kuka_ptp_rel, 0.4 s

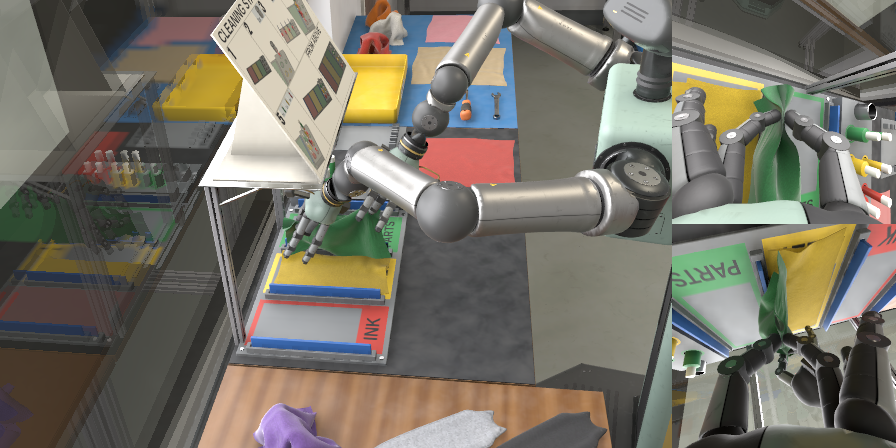R joints 119 4 -108 97 -56 -3 89, 580 126 145, 47 28 -84, -18 96 21, 0, tips 0 -11 145, 23 89 140, 0 6 148, -23 78 145. L joints 105 40 -109 93 -44 -13 -109, 743 164 103, 64 -23 -73, 18 -88 43, 2, tips 0 9 144, 23 -89 139, 0 -11 146, -23 -89 139. Torso joints 603. Base. Camera 142 1447 1097, 30 -76 -58, -94 -33 -7

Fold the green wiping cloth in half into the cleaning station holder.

R: PTP_REL {A1 -0.65, A2 1.47, A3 -0.81, A4 1.40, A5 0.70, A6 -1.11, A7 -0.53}
L: PTP_REL {A1 -0.35, A2 -1.84, A3 -0.18, A4 -0.86, A5 -0.79, A6 -0.68, A7 0.49}
L: GRIP(0.0)
